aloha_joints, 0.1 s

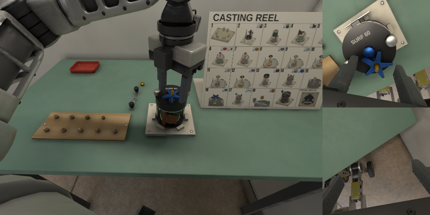R joints 130 64 -103 95 -71 112 -148, 400 -357 1075, 0 0 -100, 0 -100 0, 110. L joints 101 35 -80 110 105 -102 -126, 377 104 990, 0 0 -100, -40 -92 1, 58. Torso joints 328. Base. Head 22 45. Camera 115 30 1203, 65 26 -71, 37 -93 0
[1.765, 0.607, -1.397, 1.928, 1.828, -1.773, -2.195, 0.53, 2.263, 1.124, -1.793, 1.654, -1.234, 1.947, -2.580, 1.00, 0.328, 0.000, 0.000, 0.000, 0.379, 0.790]

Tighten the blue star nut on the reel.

[1.764, 0.607, -1.400, 1.928, 1.827, -1.771, -2.160, 0.53, 2.263, 1.123, -1.792, 1.653, -1.234, 1.947, -2.580, 1.00, 0.328, 0.000, 0.000, 0.000, 0.379, 0.790]
